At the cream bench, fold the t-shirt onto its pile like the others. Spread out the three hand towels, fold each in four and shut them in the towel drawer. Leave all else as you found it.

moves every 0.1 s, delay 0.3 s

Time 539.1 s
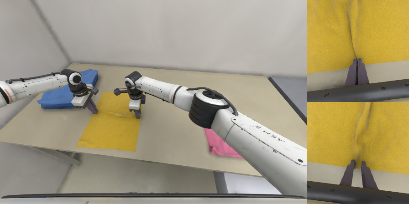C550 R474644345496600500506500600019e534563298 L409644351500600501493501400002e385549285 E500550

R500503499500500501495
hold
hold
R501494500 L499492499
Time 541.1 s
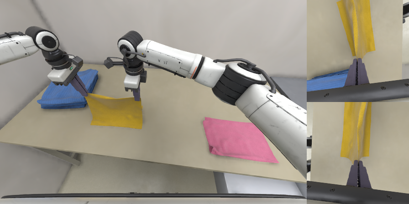C550 R478602344496599510511491599003e548544305 L412601351501600509489509401002e377532278 E500550

R530483504504500498500 L530483504504501499500e508490508
R537485505504500497500 L536484505505501500500e512488511
R540487505504500497500 L540486506505500499500
R540490505504500498500 L541490506504500499500
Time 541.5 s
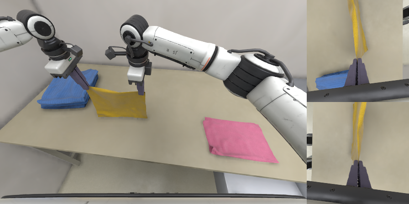C550 R488593345498599516512484598003e557541306 L423591352502599515488516402002e380528280 E500550

R540493505504500498500 L540493506504500499500
R537496505504501498500 L538496505505500499500
R534499505503501498500 L534499505505500499500
R533500504503500499500 L532500505504500499500
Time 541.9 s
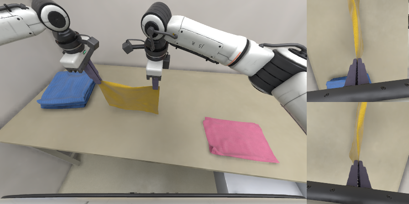C550 R506587348501597523511477597003e573539305 L441586355503597522489522403002e387525286 E500550

R533501504504500499500 L533501505504500499500e517496512
R533501505504500499500 L533501504504500499500
R532501504503500499500 L532500504504500500500
R531501504503500499500 L532501505504500500500
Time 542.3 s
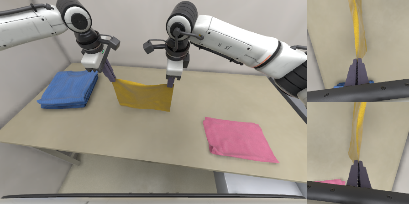C550 R521587350503596529511471595003e586539301 L456586357503596529489529405002e394525292 E500550

R532502505503500499500 L532502505504500499500
R532503505503500499500 L531502504504500499500
R529502504504500500500 L529502504504500499500
R518501502 L518502503
